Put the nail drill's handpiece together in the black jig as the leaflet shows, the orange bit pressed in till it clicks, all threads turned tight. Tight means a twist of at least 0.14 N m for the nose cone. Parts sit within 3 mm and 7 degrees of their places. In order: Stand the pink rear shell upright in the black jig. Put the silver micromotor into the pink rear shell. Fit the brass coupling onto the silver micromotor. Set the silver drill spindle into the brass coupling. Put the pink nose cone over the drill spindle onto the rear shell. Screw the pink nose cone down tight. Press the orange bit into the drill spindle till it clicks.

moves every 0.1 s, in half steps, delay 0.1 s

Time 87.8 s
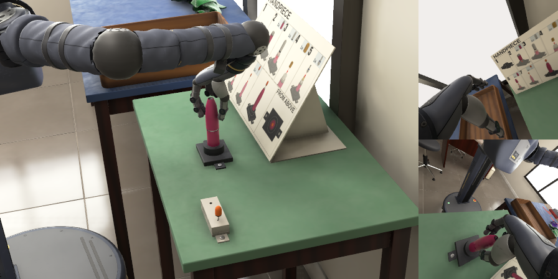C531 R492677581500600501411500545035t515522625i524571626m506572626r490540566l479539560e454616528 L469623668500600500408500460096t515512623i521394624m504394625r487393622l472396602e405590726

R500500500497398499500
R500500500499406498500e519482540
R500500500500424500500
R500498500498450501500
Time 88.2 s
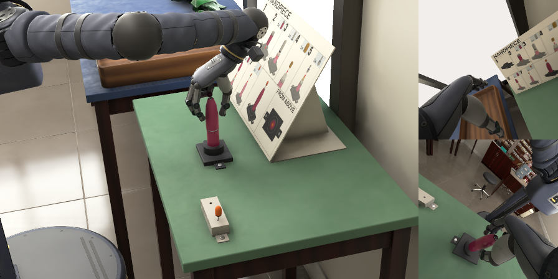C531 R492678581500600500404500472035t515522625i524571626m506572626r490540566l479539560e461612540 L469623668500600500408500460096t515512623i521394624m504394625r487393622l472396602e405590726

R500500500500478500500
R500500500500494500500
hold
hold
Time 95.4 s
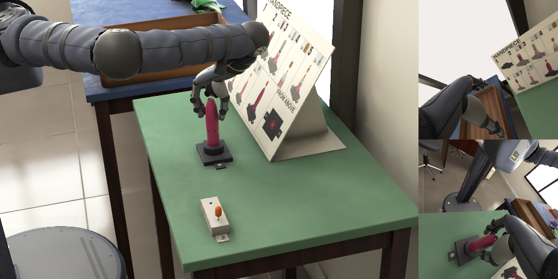C531 R492678581500600501411500545034t514522624i524571626m506571625r490540566l478539559e453616527 L469623668500600500408500460096t515512623i521394624m504394625r487393622l472396602e405590726

R498500501497398499500e533476557
R500500500499400498500
R500500500500416500500e514486531
R500500500500436500500
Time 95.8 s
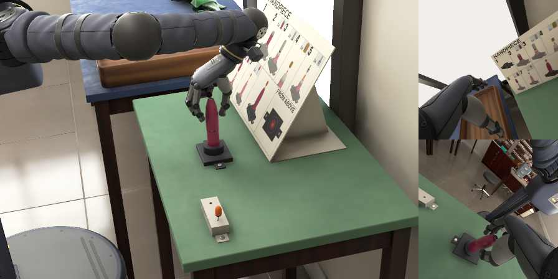C531 R492678581500600500404500472034t514522624i524571626m506571625r490540566l478539559e460613539 L469623668500600500408500460096t515512623i521394624m504394625r487393622l472396602e405590726

R500500500500464500500
R500500500498488501500
hold
hold
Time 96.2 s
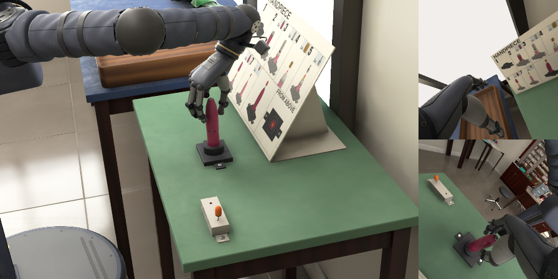C531 R492678581500600500413500451034t514522624i524571626m506571625r490540566l478539559e461611541 L469623668500600500408500460096t515512623i521394624m504394625r487393622l472396602e405590726

Rt501509500i500490499m500492500
R500500500502502499500t501512500i500486499m500488500
R500500500502508499500t500512500m501488500
R500500500500516500500t500504499i499498499m500501499
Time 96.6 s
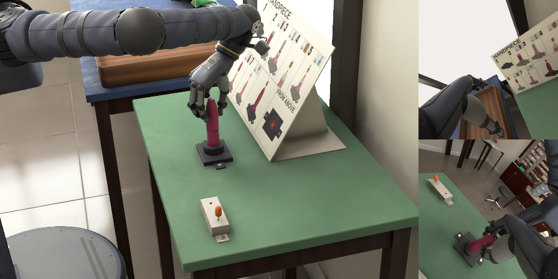C531 R492678581500600500412500452024t515526625i525565626m506564626r490540566l478539559e461611541 L469623668500600500408500460096t515512623i521394624m504394625r487393622l472396602e405590726

R500502500500536500500t502512496i498497498m500499497r500500498l501500498
R500502500500560500500t503518493i498494497m499496496r500500497
R500500500500582500500t503517494i498491497m500493497l501500497e484506470
R500500500500596500500t503518495i498489497m500491497r500500497
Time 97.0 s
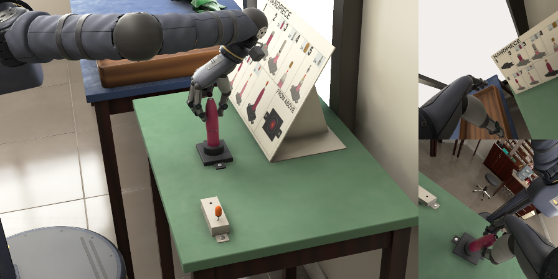C531 R492678581500600500401500484023t514528624i524566626m506565625r490540564l479539557e460613539 L470623668500600500408500460096t515512623i521394624m504394625r487393622l472396602e405590726

R499500498500600500500t503515496m500492498r500500497l500500498
R499500498500602500500t503517495r500500497l500500498e454508436
R498500501500602500500t504518495r500500497l500501498
R497500499500602500500r500500497l500501498
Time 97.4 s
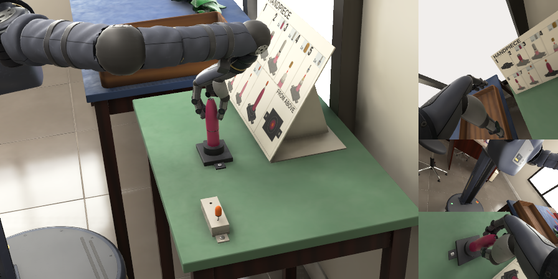C531 R492678581500600500418500557023t514527624i524565625m506564625r490540561l479539555e454615528 L469623668500600500408500460096t515512623i521394624m504394625r487393622l472396602e405590726

R497500499502602499500l500501498
R497500499501602497500r500501498l500501498
R497500499500602500500
R498500501500600500500
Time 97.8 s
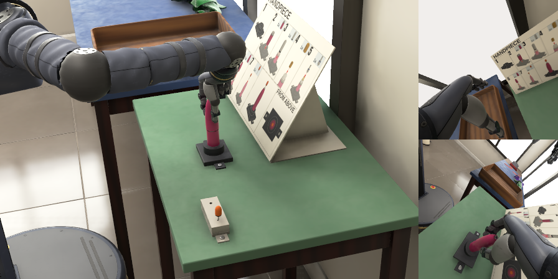C531 R492678581500600500481500598023t514527624i524565625m506564625r490541558l478541552e439619513 L469623668500600500408500460096t515512623i521394624m504394625r487393622l472396602e405590726

R498500501499594498500r499501499l500501499
R498500501499588498500
R498500501499584498500
R498500501499582498500r500501499
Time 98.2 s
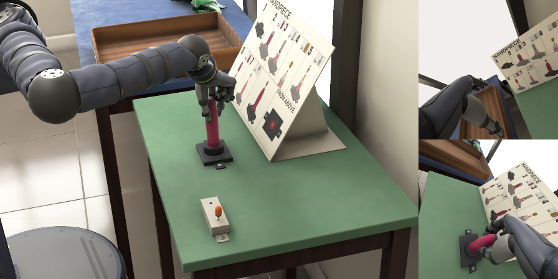C531 R492678581499600500549500587023t514527624i524565625m506564625r490542557l478542551e426625505 L469623668500600500408500460096t515512623i521394624m504394625r487393622l472396602e405590726

R498500501499582498500
R498500501500582500500
R499500503500582500500
R499500503497586499500
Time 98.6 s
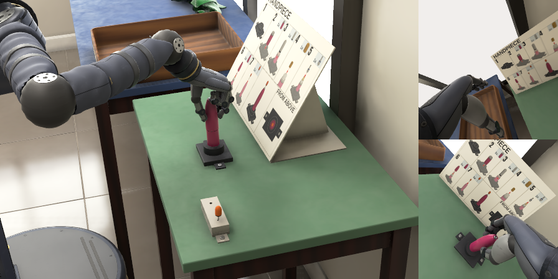C531 R492678581499600501591500542023t514528624i524565625m506564625r490542556l478542551e423626503 L469623668500600500408500460096t515512623i521394624m504394625r487393622l472396602e405590726

R499500503497592499500e562472535
R499500503497596499500
R501500502497600499500e589460564
R501500502498602501500
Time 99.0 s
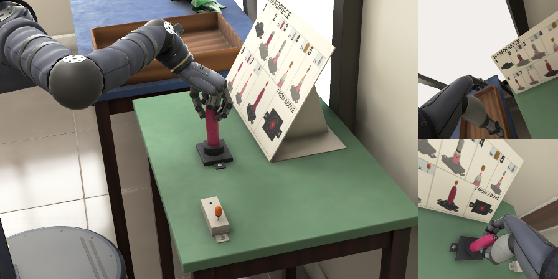C531 R492678581500600501597500474023t514527624i524565625m506564625r490542556l478542551e435621510 L469623668500600500408500460096t515512623i521394624m504394625r487393622l472396602e405590726

R500500500496602502500t505518495e582460581
R498500501496602502500e571466582
R501500502496604502500
R501500502498594501500e545492562
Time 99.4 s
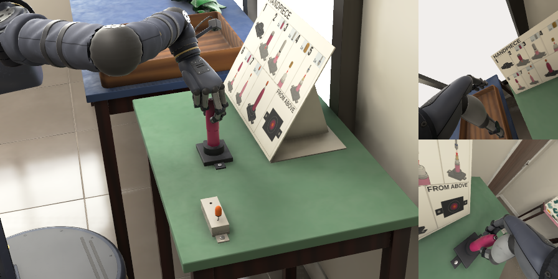C531 R492678581500600501551501414023t515527624i524565625m506564625r490542556l478542551e452614526 L469623668500600500408500460096t515512623i521394624m504394625r487393622l472396602e405590726

R501500502498576501500e530488548
R498500501498552501500
R498500501498524501500
Rt503516496i499491498m500495498
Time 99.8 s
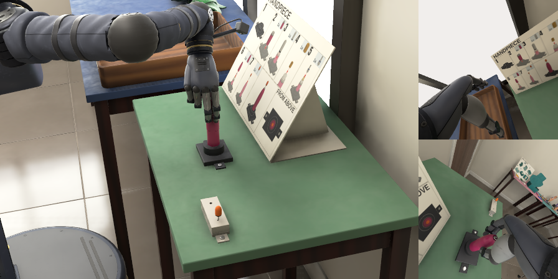C531 R492678581501600500504500400023t516527624i524565626m506564625r490542556l478542551e459612536 L469623668500600500408500460096t515512623i521394624m504394625r487393622l472396602e405590726

Rt502513497i499492498m500496499
hold
Rt501507499i499496499m500498499
R503500501500498500500t500500499i499500500m500499500
R501500502500494500500t500499500i500501500m500501500
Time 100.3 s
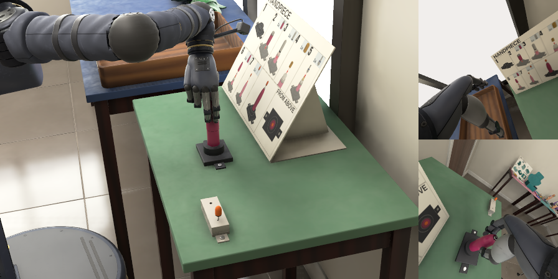C531 R492678581500600500503500400024t516527625i524566626m506565625r490542556l478542551e459612537 L469623668500600500408500460096t515512623i521394624m504394625r487393622l472396602e405590726

R500500500500490500500t500498500i500503500m500503500
R500500500500474500500t500497500i500504500m500504500
R500500500500450500500t500496500i500504500m500504500e484492479
R499500498500426500500t500498500
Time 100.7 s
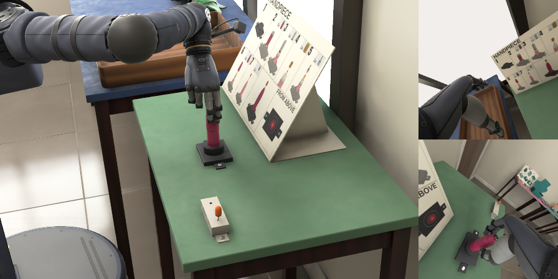C531 R492678581500600500519500402030t516524624i524570626m506568625r490542556l478542551e458612535 L469623668500600500408500460096t515512623i521394624m504394625r487393622l472396602e405590726

R499498498500406500500
R500500500500396500500m500501500r500499502l500499501
R498500501500394500500m500501500r500499504l501498503e431524421
R498500501502394499500m500501500l501498506
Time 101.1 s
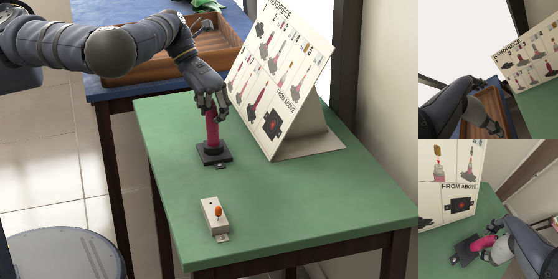C531 R492678581500600500578500438034t516522624i524572626m506570625r490542557l478541552e450614524 L469623668500600500408500460096t515512623i521394624m504394625r487393622l472396602e405590726

R498500501502392499500r500499506l500500504
R499500498500396500500l500499502
R501498497502404499500r500499505l500500502
R502498499502410499500r500500502
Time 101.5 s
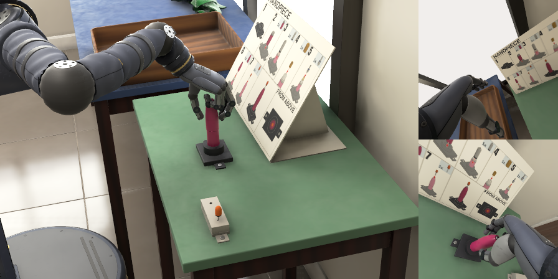C531 R491678581499600499599501512034t516522624i524572626m506571625r490540564l478540556e431623508 L469623668500600500408500460096t515512623i521394624m504394625r487393622l472396602e405590726

R502500499502416499500r500500502
R502500499502420499500l500500501
R500500500500420500500
R500500500500420500500
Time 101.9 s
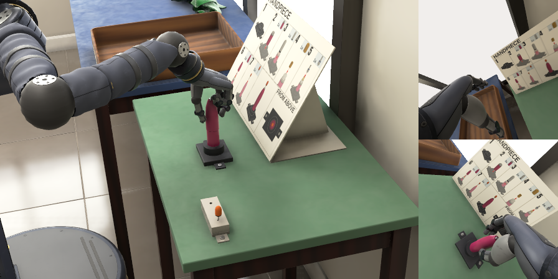C531 R492678581500600500573500568034t516522624i524572626m506571625r490540566l478540558e423627503 L469623668500600500408500460096t515512623i521394624m504394625r487393622l472396602e405590726

R502500499500420500500l501500501
R500500500500416500500
R500498500500410500500l501499501
R500500500500404500500e563468541
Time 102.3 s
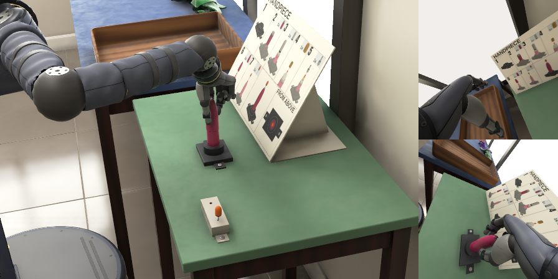C531 R492678581500600499519501598034t516522624i524572626m506571625r490540566l479540559e428625506 L469623668500600500408500460096t515512623i521394624m504394625r487393622l472396602e405590726

R499500503500398500500
R501498502500394500500
R499500503500392500500e576478570
R499500503500392500500
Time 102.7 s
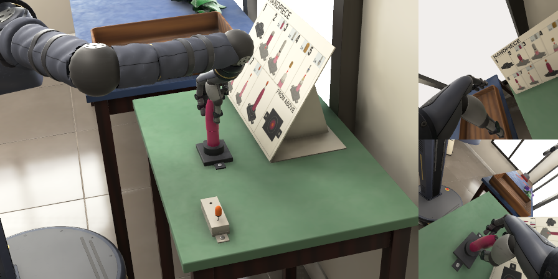C531 R492678581500600500445500584034t516522624i524572626m506571625r490540566l479539560e443619516 L469623668500600500408500460096t515512623i521394624m504394625r487393622l472396602e405590726

R500500500500394500500e562484573
R500500500500394500500
R500500500499392498500e541480564
R499500498497392499500
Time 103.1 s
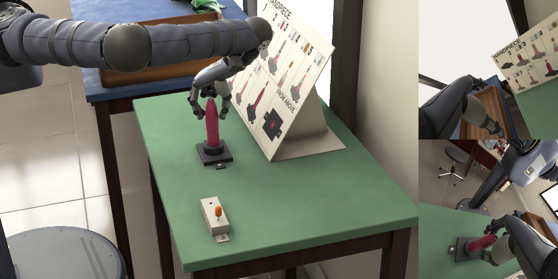C531 R492678581500600501402500518034t516522624i524572626m506571625r490540566l479539560e456615532 L469623668500600500408500460096t515512623i521394624m504394625r487393622l472396602e405590726

R499500498497392499500e521480543
R500500500499400498500
R500500500500418500500
R500500500498444501500
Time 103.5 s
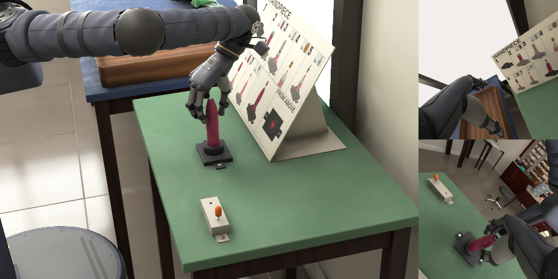C531 R492678581500600501417501445034t516522624i524572626m506571625r490540566l479539560e461611541 L469623668500600500408500460096t515512623i521394624m504394625r487393622l472396602e405590726

R500500500498472501500
hold
hold
R500500500501502497500t499503500i499495500m500496500
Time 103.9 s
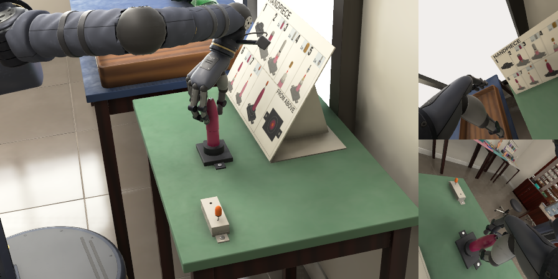C531 R492678581499600500429499430034t516522624i524572626m506571625r490540566l479539560e462611542 L469623668500600500408500460096t515512623i521394624m504394625r487393622l472396602e405590726

R500500500501504497500t499512500i499486500m500488500
R500500500500508500500m500488500
R500500500500516500500t500505500i500498499m500497500
R500502500500538500500t502512496i499494497m500497497r500500499l500500499e499500498
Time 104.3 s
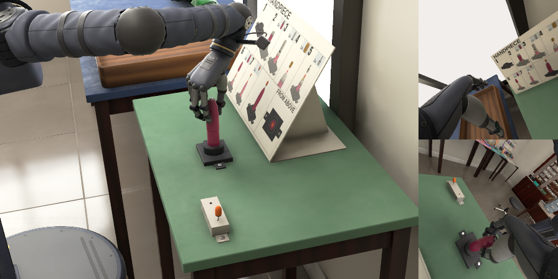C531 R492678581500600500425500433024t514525626i524564627m507564627r490540566l479539560e462611542 L469623668500600500408500460096t515512623i521394624m504394625r487393622l472396602e405590726

R500502500500562500500t503522492i498490496m499493495r500500497l500500498
R500500500500586500500t504528489i498484494m499487493l501500497
R500500500500600500500m499487494r500500497e486512469
R499500498503606501500i497483495m500487495r500500497l501501497
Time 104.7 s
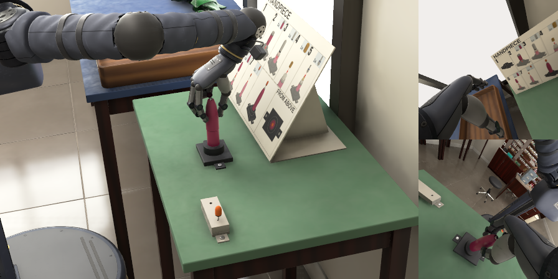C531 R492678581500600500402500480021t514528624i525564626m506564625r490540564l479539557e461613540 L470623668500600500408500460096t515512623i521394624m504394625r487393622l472396602e405590726

R498500501502606499500t505527491i496484495r500500497e465508444
R498500501500606500500r500500497l500500498
R500500500500606500500m499487495r500500497l500500498
R499500498500606500500e435516426
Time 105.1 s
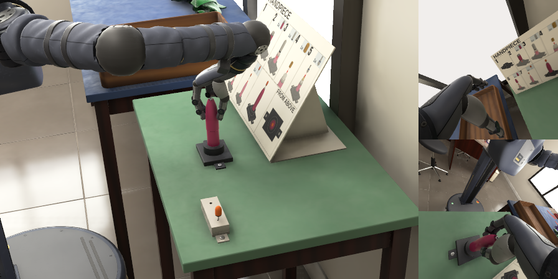C531 R492678581500600500418500557022t514528624i524564626m507564625r490540560l479540554e454615528 L469623668500600500408500460096t515512623i521394624m504394625r487393622l472396602e405590726

R499500498500606500500t505528490r500501497l500501498
R498500501502608499500
R498500501502606499500
R498500501500598500500r499501499l500501499
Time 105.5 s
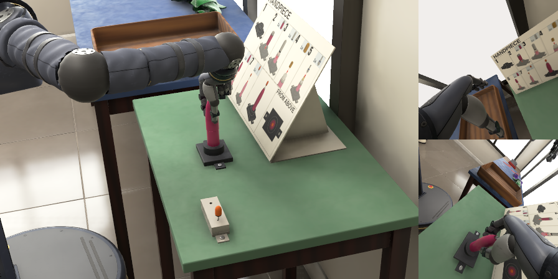C531 R492678581500600500485500599021t514528624i524564626m506564625r490541557l479540552e439619513 L469623668500600500408500460096t515512623i521394624m504394625r487393622l472396602e405590726

R498500501500592500500
R498500501500588500500
R498500501500582500500t506528490r500502499
R500500500499580498500
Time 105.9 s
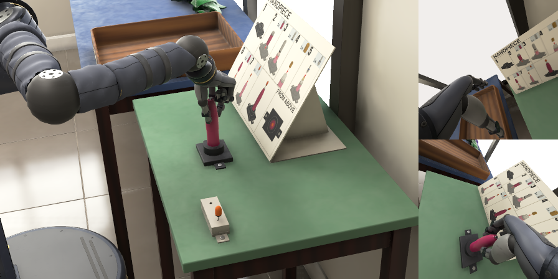C531 R492678581500600500551500586021t514528624i524564626m506564625r490541557l478541551e426625504 L469623668500600500408500460096t515512623i521394624m504394625r487393622l472396602e405590726

R500500500499580498500
R498500501498580501500
R501500502498580501500
R501502502497586499500
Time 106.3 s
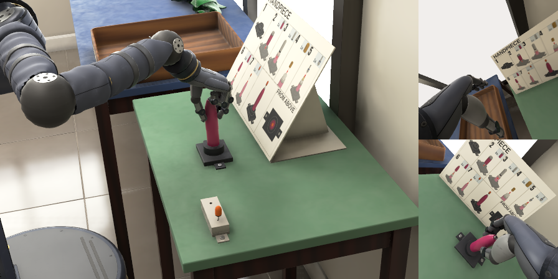C531 R492678581499600501591500542021t515528624i524564626m506564625r490543556l478541551e423626503 L469623668500600500408500460096t515512623i521394624m504394625r487393622l472396602e405590726

R500502500497592499500
R500502500498600501500e580464552
R500502500498602501500
R501500502496588500500
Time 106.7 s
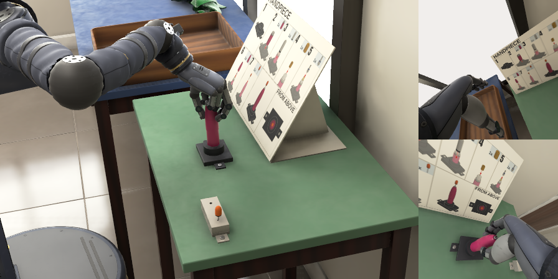C531 R492678581500600502596500473021t514528624i524564626m506564625r490543556l478541551e435621510 L469622668500600500408500460096t515512623i521394624m504394625r487393622l472396602e405590726

R501500502496568502500e562472560
R500500500496552502500
R499500498496542502500
R500500500498536501500t511527490e526484532
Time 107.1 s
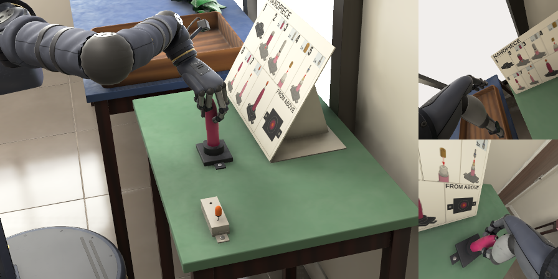C531 R492678581501600501573500432021t510528624i524563626m506565625r490543556l478541551e448616521 L469623668500600500408500460096t515512623i521394624m504394625r487393622l472396602e405590726

R498500501498534501500
R497500499498536501500
R498500501498534501500t513527490m499485494
R498500501498522501500
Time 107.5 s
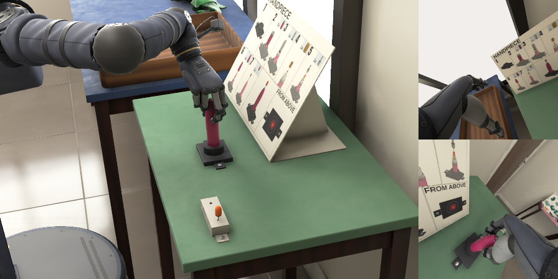C531 R492678581501600501553500415021t509529624i524563626m506566626r490543556l478541551e453614527 L470623668500600500408500460096t515512623i521394624m504394625r487393622l472396602e405590726

Rt516527490
hold
hold
R498500501500500500500t517528490i497484494m499484493
hold
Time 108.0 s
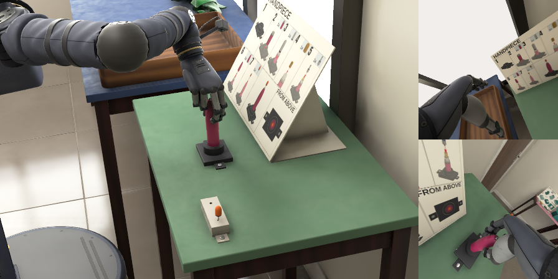C531 R492678581501600501548500412021t509529624i525563626m506566626r490543556l478541551e454613529 L469623668500600500408500460096t515512623i521394624m504394625r487393622l472396602e405590726

Rt518528489i496484494
hold
Rt512519495i497489497m499489496
R498498501498502501500t503505499i500497499m500497499
R498498501499504503500t500499500i501500500m500501500
